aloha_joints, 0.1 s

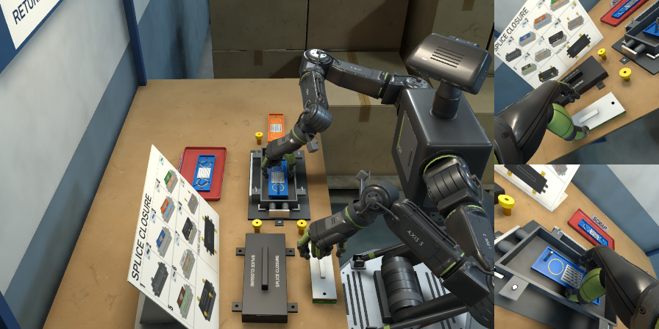R joints 101 21 -92 112 62 -89 92, 460 -3 35, 1 1 -100, 100 0 1, 33, tips 15 14 125, 15 80 125, 7 44 65, -10 42 58, -21 41 53. L joints 139 93 -113 135 81 -83 43, 358 342 82, 0 0 -100, -100 0 0, 61, tips 15 -9 125, 24 -85 126, 7 -85 125, -10 -40 66, -21 -39 60. Torso joints 241. Base. Camera 491 1135 996, 4 -78 -63, -100 -3 -2
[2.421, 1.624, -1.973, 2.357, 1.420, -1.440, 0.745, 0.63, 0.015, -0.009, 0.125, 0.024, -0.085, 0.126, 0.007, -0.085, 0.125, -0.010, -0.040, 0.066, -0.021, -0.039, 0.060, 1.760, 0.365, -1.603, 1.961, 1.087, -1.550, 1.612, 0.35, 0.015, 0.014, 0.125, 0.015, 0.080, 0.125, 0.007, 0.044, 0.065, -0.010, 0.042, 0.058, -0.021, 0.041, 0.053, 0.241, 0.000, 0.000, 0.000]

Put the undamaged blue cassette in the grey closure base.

[2.421, 1.623, -1.973, 2.356, 1.420, -1.440, 0.745, 0.63, 0.015, -0.009, 0.125, 0.024, -0.084, 0.126, 0.007, -0.085, 0.125, -0.010, -0.040, 0.066, -0.021, -0.039, 0.060, 1.759, 0.364, -1.605, 1.962, 1.083, -1.550, 1.614, 0.38, 0.015, 0.012, 0.125, 0.015, 0.082, 0.125, 0.007, 0.044, 0.066, -0.010, 0.042, 0.058, -0.021, 0.041, 0.053, 0.241, 0.000, 0.000, 0.000]
